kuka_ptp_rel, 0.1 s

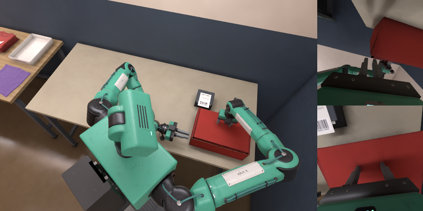R joints 100 27 -118 90 98 -64 29, 638 -129 954, 4 3 -100, 50 -87 -1, 61. L joints 68 37 -125 124 -69 -48 -51, 414 -28 948, 49 -87 -1, 87 49 -9, 14. Torso joints 692. Base. Camera -42 -256 2019, 38 39 -84, 73 -68 1

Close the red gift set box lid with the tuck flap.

R: PTP_REL {A1 -0.16, A2 -0.01, A3 -0.04, A4 -0.03, A5 -0.13, A6 0.12, A7 0.03}
